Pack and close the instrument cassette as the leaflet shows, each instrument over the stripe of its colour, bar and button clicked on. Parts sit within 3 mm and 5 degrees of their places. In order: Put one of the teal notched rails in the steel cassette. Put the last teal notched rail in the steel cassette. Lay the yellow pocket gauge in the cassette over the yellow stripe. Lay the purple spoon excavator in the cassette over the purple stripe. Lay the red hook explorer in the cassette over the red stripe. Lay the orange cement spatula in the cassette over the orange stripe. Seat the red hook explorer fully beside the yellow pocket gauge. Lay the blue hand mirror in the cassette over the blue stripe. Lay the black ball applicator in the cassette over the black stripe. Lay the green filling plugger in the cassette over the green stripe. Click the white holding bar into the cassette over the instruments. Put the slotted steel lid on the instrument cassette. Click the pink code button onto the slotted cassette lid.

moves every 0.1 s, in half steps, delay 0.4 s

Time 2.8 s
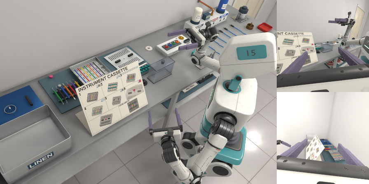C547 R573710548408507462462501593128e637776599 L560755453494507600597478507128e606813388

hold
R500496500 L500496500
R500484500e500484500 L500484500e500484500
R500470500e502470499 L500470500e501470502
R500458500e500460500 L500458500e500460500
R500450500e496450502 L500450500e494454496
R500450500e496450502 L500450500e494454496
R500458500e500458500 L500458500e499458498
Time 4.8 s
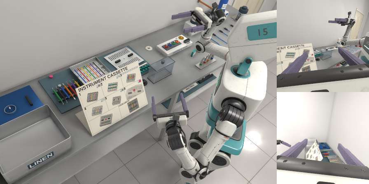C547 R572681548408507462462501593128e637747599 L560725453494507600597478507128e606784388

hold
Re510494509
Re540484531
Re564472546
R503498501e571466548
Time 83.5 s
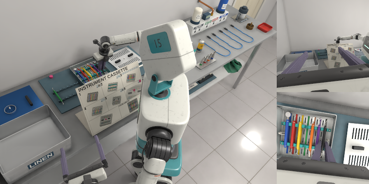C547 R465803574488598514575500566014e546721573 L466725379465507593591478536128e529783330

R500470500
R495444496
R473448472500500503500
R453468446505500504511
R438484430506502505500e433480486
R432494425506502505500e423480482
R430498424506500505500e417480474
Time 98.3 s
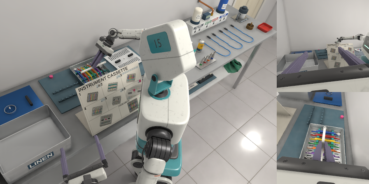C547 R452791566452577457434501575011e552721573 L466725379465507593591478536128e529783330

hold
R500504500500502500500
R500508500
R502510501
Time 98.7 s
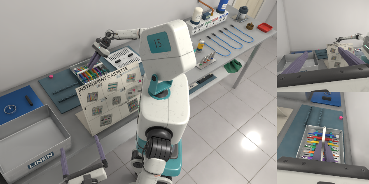C547 R446794564452577458434500575011e548720573 L466725379465507593591478536128e529783330

R502508501
R500504500
hold
hold
hold
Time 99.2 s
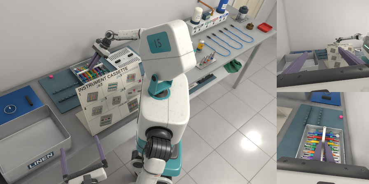C547 R446795564451577458435500576011e548720573 L466725379465507593591478536128e529783330

R499500502
R499502502499498502500
R500506500
R500508500
R500510500e500510500 Le500500500
R500512500
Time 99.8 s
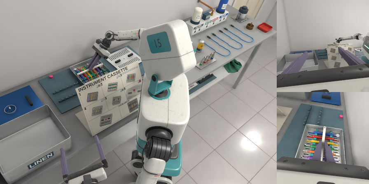C547 R447796564451577458435500576011e548720573 L466725379465507593591478536128e529783330

hold
R500502500
hold
hold
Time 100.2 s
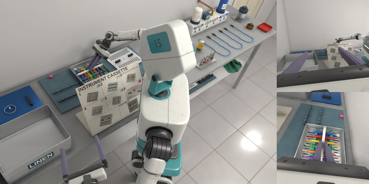C547 R446797564451576458434500575011e547721573 L466725379465507593591478536128e529783330

R500510500
R500516500
R500524500
R500532500501500498500
R499538502
R499546502
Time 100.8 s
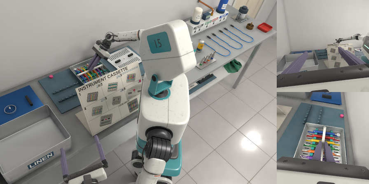C547 R446798564451576457434500575011e547722573 L466725379465507593591478536128e529783330

hold
hold
hold
R500524503
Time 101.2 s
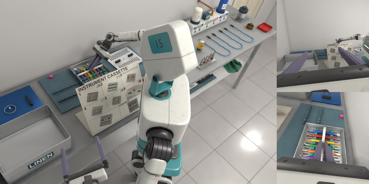C547 R447798564450575457435499576011e547722573 L467725379465507593591478535128e529783330

R500504503
R499496502
R499490502
R497488500
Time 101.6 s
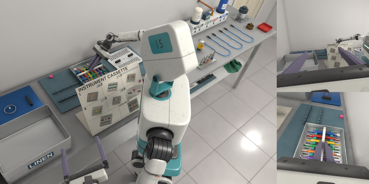C547 R446798564449574456434499576011e547722573 L467725378465507593591478535128e529783330

R498488499
hold
hold
hold
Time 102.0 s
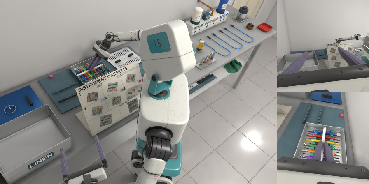C547 R447798564451576457434500575011e547722573 L466725379465507593591478536128e529783330

hold
R500500500
R500504500500500500510
R500504500500500500508
hold
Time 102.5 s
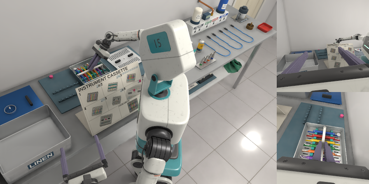C547 R446797564451577458434500575011e548722573 L466725379465507593591478536128e529783330

hold
hold
hold
hold
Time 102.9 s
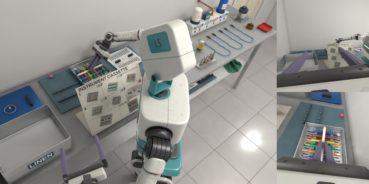C547 R446798564451576458434500575011e547722573 L466725379465507593591478536128e529783330

R503502500
hold
hold
hold
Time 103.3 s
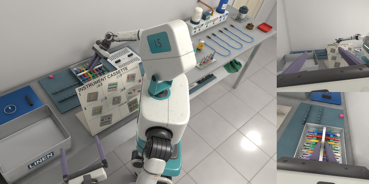C547 R446798564451576458434500575019e547722573 L466725379465507593591478536128e529783330

R500476500
R506454505
R535464530501500498500
R569488555504498495509
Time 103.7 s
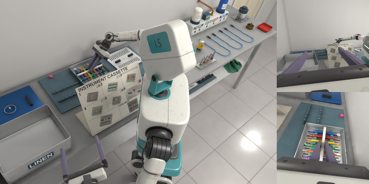C547 R446798564451576458434500575019e547722573 L466725379465507593591478536128e529783330

R582500568505498494500
R583502569505496494500
R585502567506496492500
R583502566506498492500
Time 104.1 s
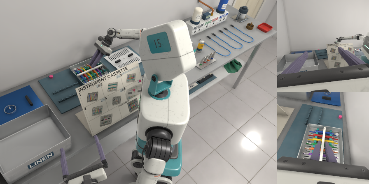C547 R450791567452577458434500575019e552722573 L466725379465507593591478536128e529783330

R583502566505498494500
R583502569506498495500e526514495
R583502569506498492500
R583502566506498492500
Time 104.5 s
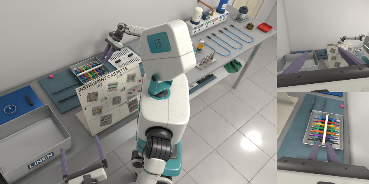C547 R470791584457581461433500574028e562724573 L466725379465507593591478536128e529783330

R583502566506498492500
R582502568506498495500
R580504566506498495500
R572506560505498494500
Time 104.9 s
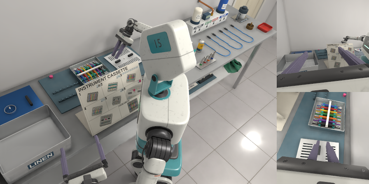C547 R489792599461585464432500573028e569726572 L466725379465507593591478536128e529783330

R548512539505498494500
R524516521
R508510509
hold
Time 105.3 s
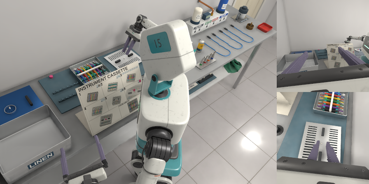C547 R505792612465587467431499572028e570726572 L466725379465507593591478536128e529783330

hold
hold
R500514500
R502526501
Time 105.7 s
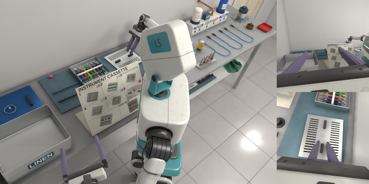C547 R513794618467589468430500572028e567725572 L466725379465507593591478536128e529783330

R502528501
R502526501
R502522501501500498500
R500516500
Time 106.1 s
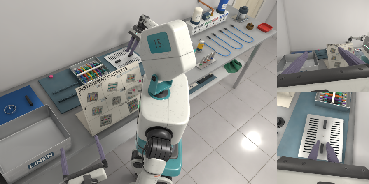C547 R513796618467589468430500572028e566725572 L466725379465507593591478536128e529783330

hold
hold
R500500500
R500500500500500500472
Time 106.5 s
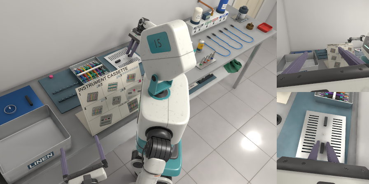C547 R513802618468589468430500572028e564725572 L466725379465507593591478536128e529783330

hold
hold
hold
hold
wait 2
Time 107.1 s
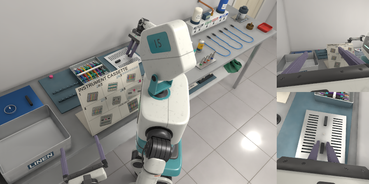C547 R513802618468589469430500572026e564725572 L466725379465507593591478536128e529783330

hold
R500472500
R497444498
R484432485
R469436471498502503500e524508495
R447460457
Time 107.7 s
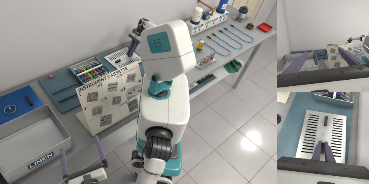C547 R513802618468589468430500572014e564725572 L466725379465507593591478536128e529783330

R430484444498502503500
R423496436497504500500
R421498435
R421498435499502502500
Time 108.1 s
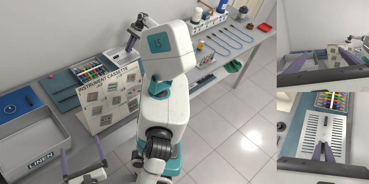C547 R509790615468590469431500572014e569725572 L466725379465507593591478536128e529783330

R422498438499502502500
R425498440498502503500
R431500445498502503500
R454506462499502502500
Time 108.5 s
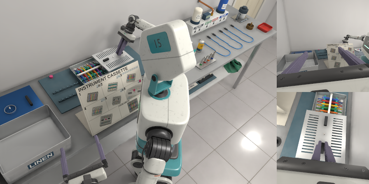C547 R491788601467590470433500574014e570725571 L466725379465507593591478536128e529783330

R476510479
R492506491
hold
hold
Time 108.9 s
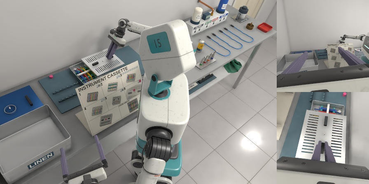C547 R475789588466589471434500575014e565724572 L466725379465507593591478536128e529783330

R486498489
R468498476
R452500464499500502500
R444500457
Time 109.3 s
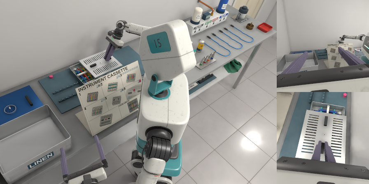C547 R473790586466589470434500575014e563723573 L466725379465507593591478536128e529783330

R446500456497500500500
R451500462
R468504476
R487506490
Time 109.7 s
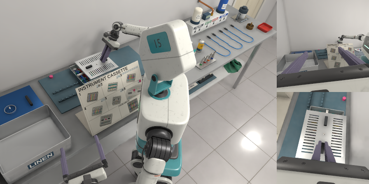C547 R467790582466589470434500576014e559723573 L466725379465507593591478536128e529783330

R498504499
hold
hold
hold
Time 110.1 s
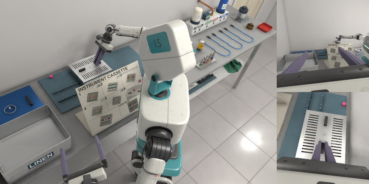C547 R456792573466589470434501576014e551721573 L466725379465507593591478536128e529783330

R500498497
R500502497
R501504498
R500506500
R500508500
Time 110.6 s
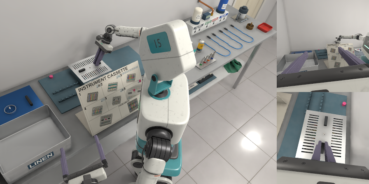C547 R456792573466589470434501576014e551721573 L466725379465507593591478536128e529783330

R500510500
R501506498
R501500498500500503500
hold
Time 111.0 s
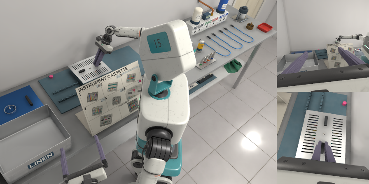C547 R456794573466589470434501576014e550722573 L466725379465507593591478536128e529783330

hold
R500500500500500500510
R500500500500500500509
hold
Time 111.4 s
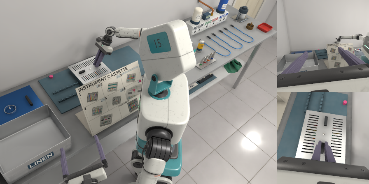C547 R456795573466589470434500576014e551722573 L466725379465507593591478536128e529783330

R500500500
hold
hold
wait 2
R500474500
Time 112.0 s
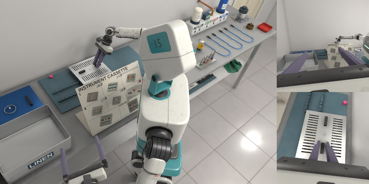C547 R456795573465589470434500576023e551722573 L466725379465507593591478536128e529783330

R494452498500504500500
R463464486498516503500
R427488474496526505516e464486498 Le500500500
R412500470495532506500
R411496472496534509500
R415500470497534508500
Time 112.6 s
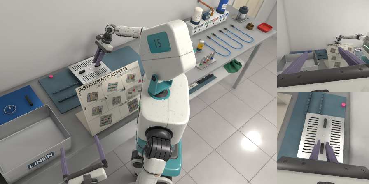C547 R456790573465589471435500576023e551721573 L466725379465507593591478536128e529783330

R413498469497534508500
R413500469498534509500
R413500472497534510500
R415498470497534510500e435482476
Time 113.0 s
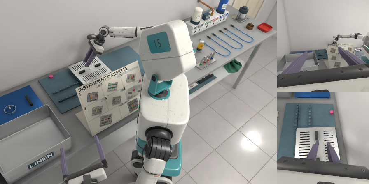C547 R441788568456587476451500587033e542719572 L466725379465507593591478536128e529783330

R415498470500534510500
R412496470500534510500
R415500470500534510500
R415500473501536508500
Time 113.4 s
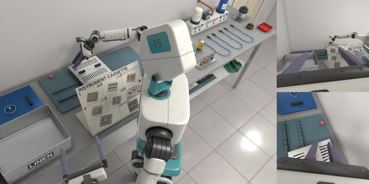C547 R421788561446583486475500597039e530717569 L466725379465507593591478536128e529783330

R418502472501534508500
R433520476501532508500
R454538485502528507500
R476538495502516504500
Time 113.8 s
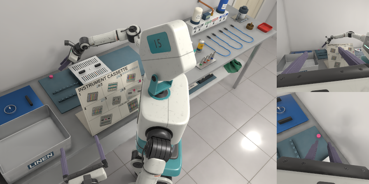C547 R400788553438579502504500600039e513714560 L466725379465507593591478536128e529783330

R493530500
R500516503
hold
hold
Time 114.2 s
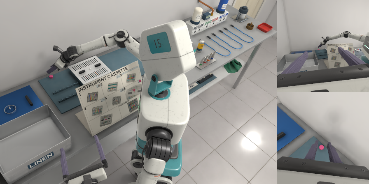C547 R385792548436575517527500596039e498716547 L466725379465507593591478536128e529783330

hold
R500512503
R500524503
R499532502500500503500
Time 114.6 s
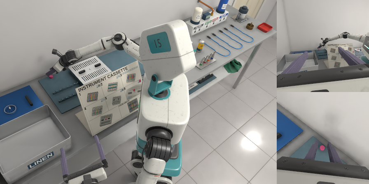C547 R384796548436574519529500596039e496718546 L466725379465507593591478536128e529783330

R499528502
R500522500500500500500
R500514500
hold
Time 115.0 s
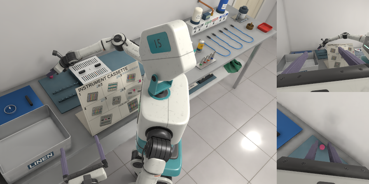C547 R384799548436575519529500596039e496719545 L466725379465507593591478536128e529783330

R500502500
hold
R500502500500500500461
hold
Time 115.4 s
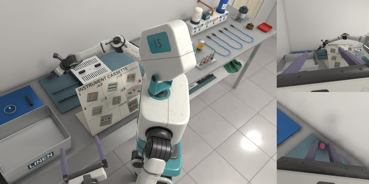C547 R384804548436574519529500596039e495722545 L466725379465507593591478536128e529783330

R500500500
hold
hold
hold
hold
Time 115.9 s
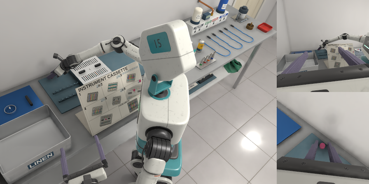C547 R384804548435574519529500596039e495722544 L466725379465507593591478536128e529783330

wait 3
R500470500
R503442500e511462511
R512426501
R527428508500498500500
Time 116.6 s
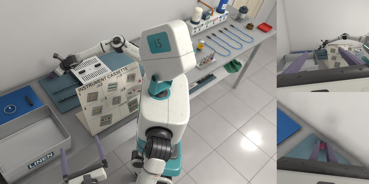C547 R384804548435574519529500596023e495722544 L466725379465507593591478536128e529783330

R559454518498494499500
R588482527498492499500e585494573
R601496532500492500500
R604500532500492500500
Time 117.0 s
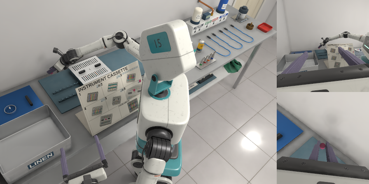C547 R386791548435574519528500596023e497716547 L466725379465507593591478536128e529783330

R604502529498492499500
R607506529500492497500
R605506530500490497500
R604504532500490500500
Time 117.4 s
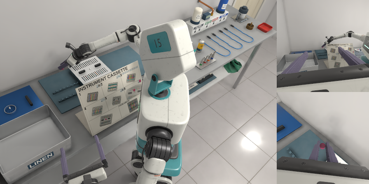C547 R405787554434573516523500597023e515713561 L466725379465507593591478535128e529783330

R603504531500492500500
R594506529500494497500
R563512520500494497500
R533516510
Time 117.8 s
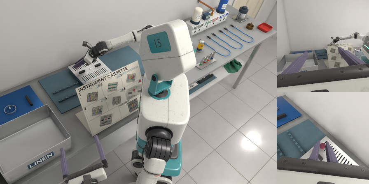C547 R428787561433574511517500599023e540717571 L466725379465507594591478535128e529783330

R512512504
hold
R502502501
hold
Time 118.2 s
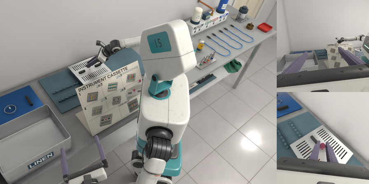C547 R445788566433574508512500599023e562724573 L466725379465507593591478535128e529783330

hold
hold
R498504499
R500506497502500501500
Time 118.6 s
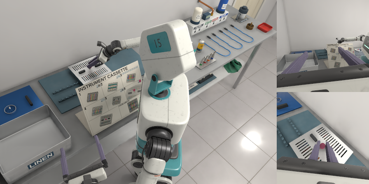C547 R446789566434574508512500599023e563725573 L466725379465507593591478536128e529783330

R501506498
R500506500
hold
hold
hold
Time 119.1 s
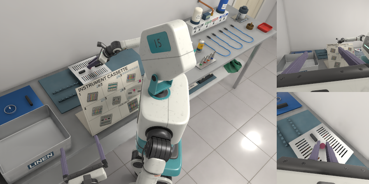C547 R446790566433574508512499599023e563725573 L466725379465507593591478536128e529783330

R500502500
R500504500
R501506498
R500508500
R500512500
R500514500
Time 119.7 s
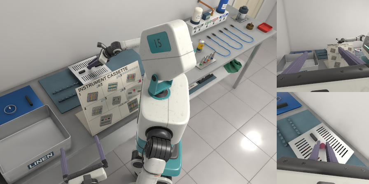C547 R445791566433574508512499599023e563725573 L466725379465507593591478536128e529783330

R500510500
hold
hold
R500510500
